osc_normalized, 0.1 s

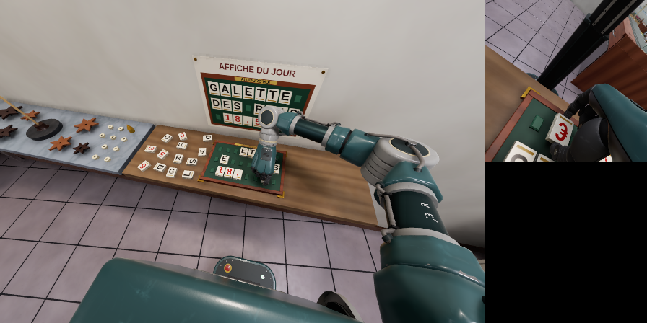R 435 -10 925, 0 -1 -100, -100 1 0, 24, tips 16 20 124, 15 73 125, 6 44 64, -10 43 57, -22 42 52. Base. Camera 124 12 1465, 55 12 -82, 21 -98 0

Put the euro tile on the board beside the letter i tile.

[0.001, 0.005, -0.026, 0.001, 0.001, 0.008, 0.83, 0.000, 0.008, -0.001, 0.000, -0.006, -0.001, 0.000, 0.000, 0.000, 0.000, -0.001, 0.006, 0.000, 0.000, 0.000, 0.000, 0.000, 0.000]
